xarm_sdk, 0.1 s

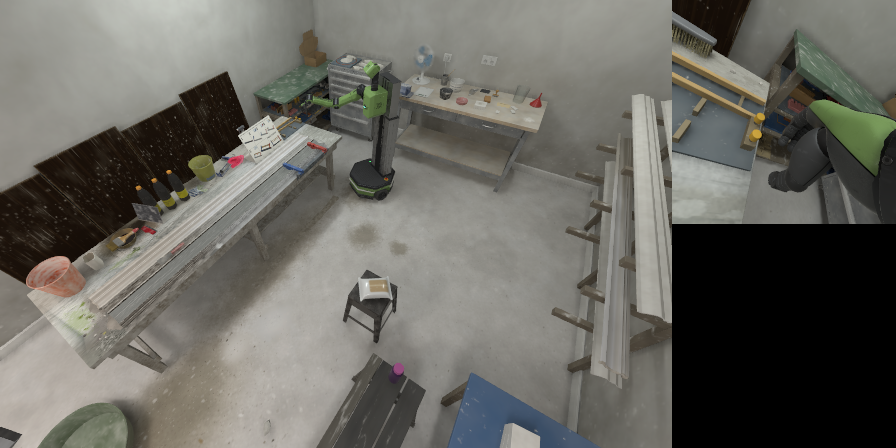R 542 -596 847, -5 -5 -100, 28 -96 4, 39, tips 15 20 125, 21 74 125, 4 74 125, -12 74 122. Base. Camera 1418 2187 2388, -25 -59 -76, -90 43 -4
arm.set_servo_cartesian([542.0, -595.6, 846.8, 177.8, 3.6, 16.1])
arm.set_gripper_position(347)
arm.move_thumb(15.1, 19.7, 124.6)
arm.move_index(21.3, 74.0, 125.3)
arm.move_middle(3.9, 73.8, 125.4)
arm.move_ring(-12.0, 73.6, 121.6)
base.move(0.0, 0.0, 0.0)

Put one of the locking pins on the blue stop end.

arm.set_servo_cartesian([542.0, -596.0, 846.9, 178.0, 3.7, 15.7])
arm.set_gripper_position(349)
arm.move_thumb(15.2, 19.2, 124.6)
arm.move_index(21.1, 74.3, 125.3)
arm.move_ring(-12.0, 73.5, 121.5)
base.move(48.8, -1.1, -2.8)
